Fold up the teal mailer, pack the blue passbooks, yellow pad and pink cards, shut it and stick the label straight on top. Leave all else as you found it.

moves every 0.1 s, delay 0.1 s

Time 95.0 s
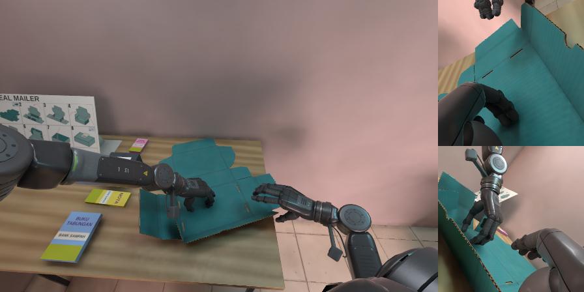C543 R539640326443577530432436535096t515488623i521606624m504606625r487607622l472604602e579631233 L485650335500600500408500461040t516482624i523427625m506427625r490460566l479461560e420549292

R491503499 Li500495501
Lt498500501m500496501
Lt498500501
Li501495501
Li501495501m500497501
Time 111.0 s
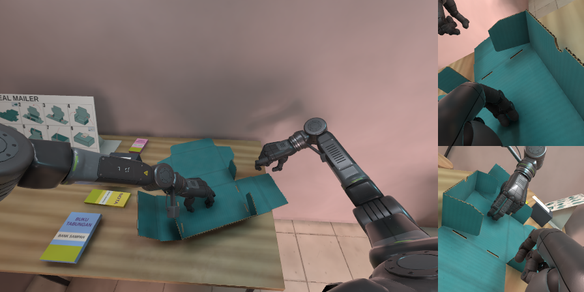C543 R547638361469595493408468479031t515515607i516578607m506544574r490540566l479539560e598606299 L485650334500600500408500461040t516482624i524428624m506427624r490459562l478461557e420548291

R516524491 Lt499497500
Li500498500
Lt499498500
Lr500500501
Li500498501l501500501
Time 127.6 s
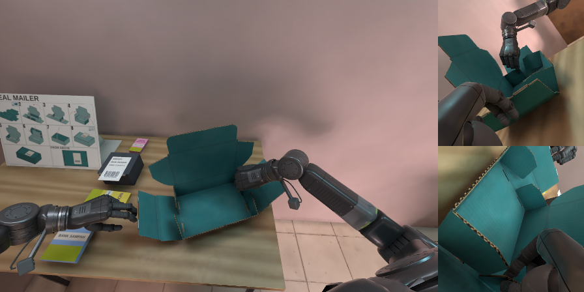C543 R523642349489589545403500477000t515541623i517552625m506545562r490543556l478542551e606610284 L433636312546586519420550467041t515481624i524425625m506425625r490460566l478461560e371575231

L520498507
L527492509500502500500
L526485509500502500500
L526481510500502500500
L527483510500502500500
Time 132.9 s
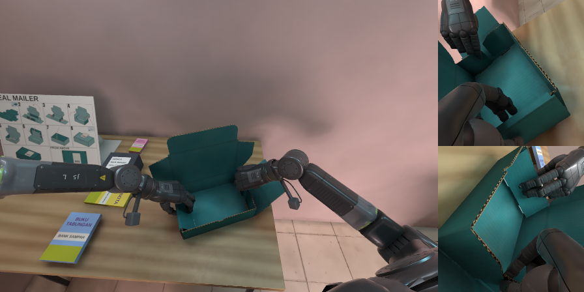C543 R523642349489589545403499477000t515541623i517552625m506545562r490543556l478542551e606610284 L468642325501600500405500469028t515462625i524418625m506419626r490460566l478461560e400546280

L497503499i499505500m500505499
L497504498t500495498m500505499r500500497l501500498
L496505498t500493498i500504500r500500497l500500498
L495506498i500504500l500500498
L495507498t501492497i500505499m500505499r500500497l500500498
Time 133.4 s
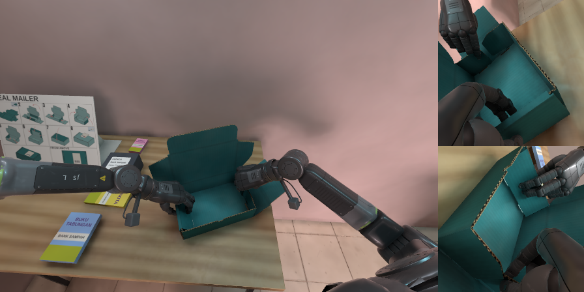C543 R522642349489589545403499477000t515541623i517552625m506545562r490543556l478542551e605610284 L468643325500600500405500469024t515461624i524421625m506421625r490459562l479461557e399546280

L495508498t501491497r500499497l500499498
L495509498499499500500t501491496i499505499m500506499l500499498
L495510498t501490497r500500498l501499498
Li499504500r500500498l500499498
Lt501491497l500499498
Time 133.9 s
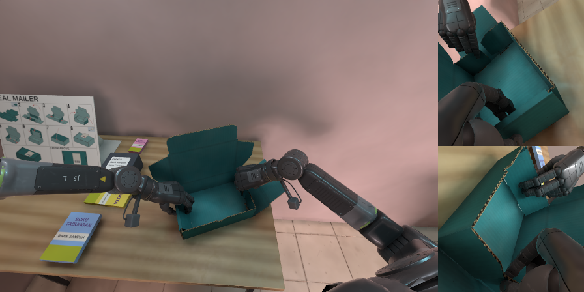C543 R522642349489588545403499477000t515541623i517552625m506545562r490543556l478542551e605610284 L467643325500600501405500469021t516459623i524423625m507424625r490456559l479459554e399546280

hold
Ll500499498
hold
Lm500503500l500500499
L495508497t501489496i500504500m500504499
L496506498t502481492i499509499m499508498r500502499l501501501
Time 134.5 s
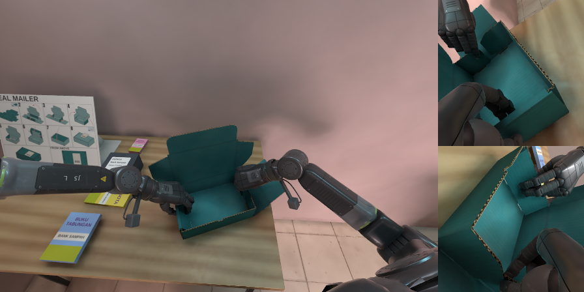C543 R522642349489588545403499477000t515541623i517552625m506545562r490543556l478542551e605610284 L467644325499600501405500470020t516459623i523424625m507424625r490455558l478458551e399546280

L496503498t502480491m499509498
L497501498t502478490i499510498m499509497
L498499498t503477489i499509498m500509497
L499498499t503476489i500509498m500508498
Lt503475488m500507498
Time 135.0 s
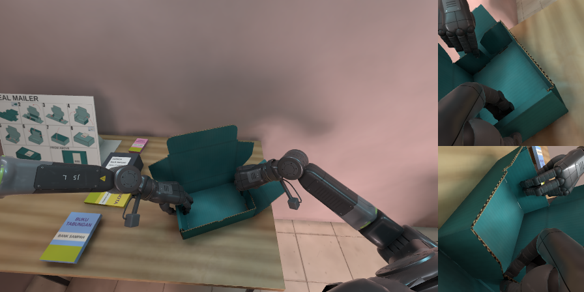C543 R522642349489589545403499477000t515541623i517552625m506545562r490543556l478542551e606610284 L467643325499600500405499469012t516457623i523429624m506430623r489455558l479459551e400545280

Lt503473487i499508498m500508498
Lt503472486i499509498m500509498
Lt503471485i499510498l500499500
hold
Li499508498
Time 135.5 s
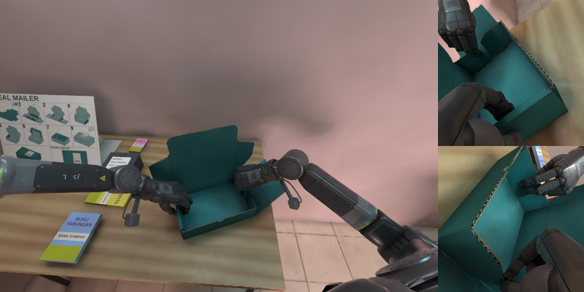C543 R523642349489589545403499477000t515541623i517552625m506545562r490543556l478542551e606610284 L467643325499600500405499469009t516456623i523431624m506432624r489455558l478458551e400545280

Lr500501499
hold
L500499500500499497500
L500499500501499494500
L498498499502499491500m499508497r500501499
L497497499503500489500
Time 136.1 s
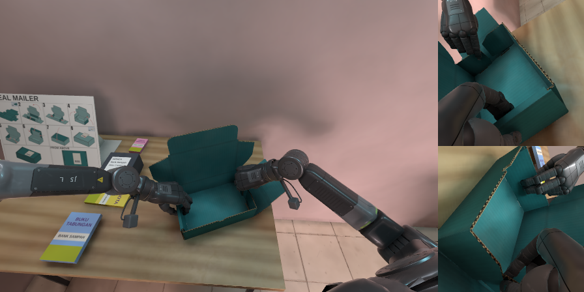C543 R523642349489589545403499477000t515541623i517552625m506545562r490543556l478542551e606610284 L468643324503600501405503469009t516455623i523431624m506432624r489456558l478458551e398547279

L497497500504500488500
L497498500504499487500
L497499499504499486500m500508497l500500499
L496499499504499485500
L497499499503499485500
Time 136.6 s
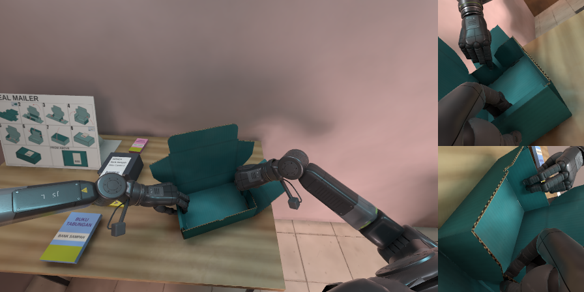C543 R523641349489588545403499477000t515541623i517552625m506545562r490543556l478542551e606610284 L467642324522597508408524470008t516455623i523431624m506432624r489456558l478458551e388561269

L497499499503499487500
L498500498502500488500t502471484i499511497m500511495
R500503499 L499500499503500489500t502472485i499512497m500512495r500500498
L500500499501500494500t502475487i499512497m500512495
L501499500498500504500
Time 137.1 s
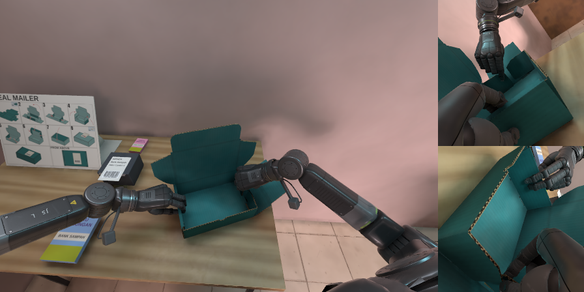C543 R523642349489589545403499477000t515541623i517552625m506545562r490543556l478542551e606610284 L467642324540591513414542471005t515451622i523431624m506431624r489456556l478458550e383577259

L503498500496500513500
L503497501495500517500
L503498500494500517500
L502498500495500514500
L502497499496501512500
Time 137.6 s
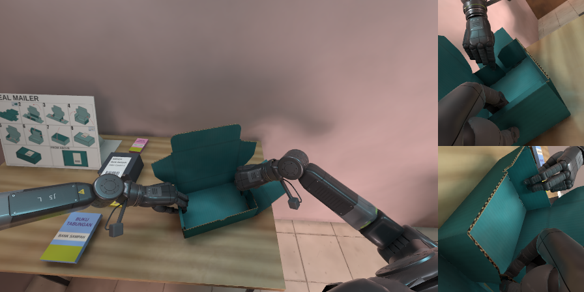C543 R523642349489589545403500477000t516541623i517552625m506545562r490543556l478542551e606610284 L467642325520598507408521469003t515449622i523430625m506430624r490457554l478458550e387563268

L502496499496501511500
L501496500496501510500t502478488i499513497m499514495
hold
hold
hold
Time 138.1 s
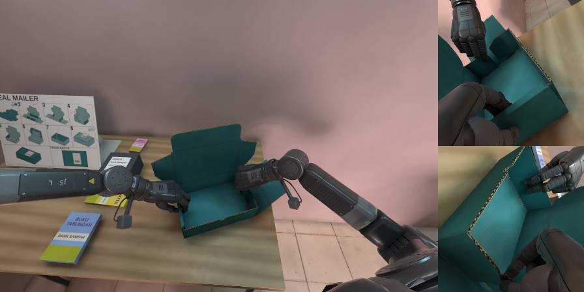C543 R523642349489589545403500477000t516541623i517552625m506545562r490543556l478542551e606610284 L467641325507600503406508468003t515449622i523430625m506430624r490457554l478458550e394549275

hold
hold
L500500498
hold
L499500498
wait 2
L500501499499500502500t501488494i499508498m500508497r500500501
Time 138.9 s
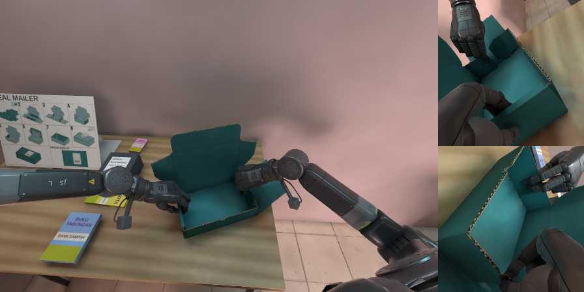C543 R523642349489589545403499477000t516541623i517552625m506545562r490543556l478542551e606610284 L467641324507600503406508468003t515449622i523430625m506430625r490457554l478458550e394549275

L501502499499500503500t500499500i500501500m500501500r500500499
L502503500498501504500t500501500i500499500m500499500r500499500
L502503500498501504500t500501500i500498500m500498500r500499500
L503503501498500504500t500501499i500498500m500498500
L502503501499500503500t500501499i500497500m500497500
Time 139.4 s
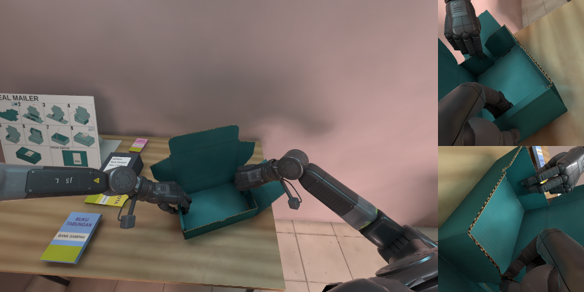C543 R523642349489589545403500477000t516541623i517552625m506545562r490543556l478542551e606610284 L467642324503600501405503468008t515452623i523429625m506429625r490457554l478458550e397547278

Lt500510500i500497500m500497500r500502504l500500502
L501503500t500520501i500498500m500499500r500503509l500501503
L500503500499500501500t500521501i501501500m500501500l501502506
Rt507528486 Lt500512501i501503500m500503500r499501512l501503505
Li500504500m500503500r499500510l501501505
